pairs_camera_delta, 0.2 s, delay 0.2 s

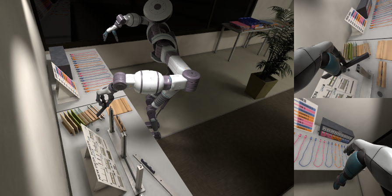R -412 -668 2046, -8 78 63, -100 -3 -9, 119, tips 21 -14 152, 30 130 154, 6 130 155. L -279 41 1211, -8 80 59, 95 25 -20, 2, tips 22 -47 153, 31 -69 155, 5 -70 154. Base. Camera 1150, 8 -77 -63

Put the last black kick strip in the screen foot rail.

R: position x=+0 y=+0 z=+0 rotation rx=+0.1 ry=+0.0 rz=+0.0 thumb thumb_x=+0 thumb_y=+0 thumb_z=+0 index index_x=+0 index_y=+0 index_z=+0 middle middle_x=+0 middle_y=+0 middle_z=+0 | L: position x=+30 y=+18 z=-22 rotation rx=+1.3 ry=-14.3 rz=-10.7 grip=-2 thumb thumb_x=+2 thumb_y=-16 thumb_z=-6 index index_x=-1 index_y=+13 index_z=-5 middle middle_x=+0 middle_y=+5 middle_z=-3 | base forward=+0 left=+0 turn_left=+0.0
